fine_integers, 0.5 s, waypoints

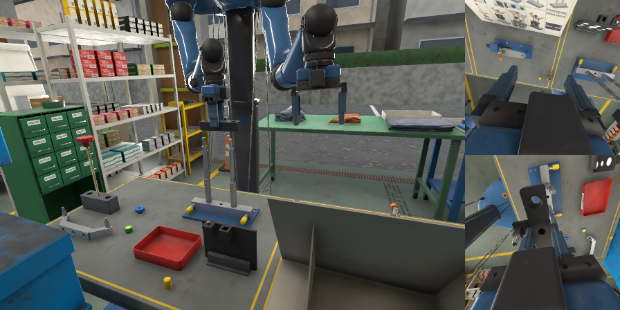R 463 129 1073, 1 1 -100, 100 0 1, 34. L 565 460 1110, 12 6 -99, 0 -100 -6, 94. Base. Camera 1210 513 1231, -87 -39 -31, -39 92 -4
46279,12901,107303,-22167,-22252,-294,3377,56548,46036,111028,-30743,37,-1781,9400,0,0,0

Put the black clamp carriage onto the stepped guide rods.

49430,13162,105803,-22171,-22235,-295,0,56476,46136,111028,-30745,37,-1781,9400,8,-4,6
